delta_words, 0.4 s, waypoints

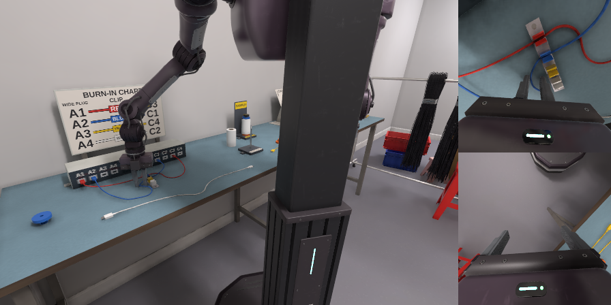R 512 335 1003, 0 100 0, -97 0 23, 110. L -348 435 778, 0 100 1, 98 0 18, 21. Base. Camera 1230, 0 37 93, 100 1 0

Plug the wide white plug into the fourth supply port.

R right 0 L left 6 up 8 near 1 tipnear 1 B500500500
